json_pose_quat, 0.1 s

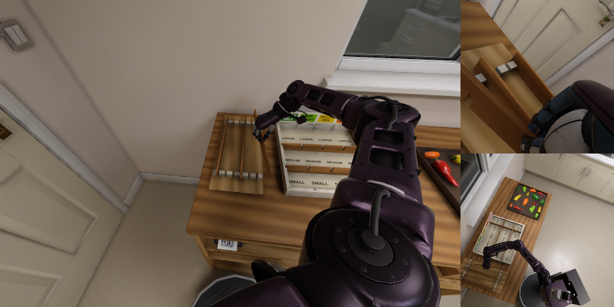R 449 -426 110, 0 0 -100, 45 89 0, 1, tips 14 34 104, 17 48 105, 3 48 105, -10 49 102, -24 53 92. Base. Head -34 49. Camera 115 -48 583, 54 -37 -75, -56 -83 0
{"arm": {"position": [0.449, -0.426, 0.110], "rotation": [0.001, 0.232, 0.973, -0.002], "gripper": 0.001, "thumb": [0.014, 0.034, 0.104], "index": [0.017, 0.048, 0.105], "middle": [0.003, 0.048, 0.105], "ring": [-0.010, 0.049, 0.102], "little": [-0.024, 0.053, 0.092]}, "base": [0.000, 0.000, 0.000], "head": [-0.600, 0.851]}

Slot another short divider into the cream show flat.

{"arm": {"position": [0.450, -0.425, 0.110], "gripper": 0.000, "thumb": [0.016, 0.049, 0.098], "index": [0.017, 0.039, 0.101], "middle": [0.003, 0.043, 0.103], "little": [-0.024, 0.054, 0.092]}, "base": [-0.001, -0.001, -0.004]}
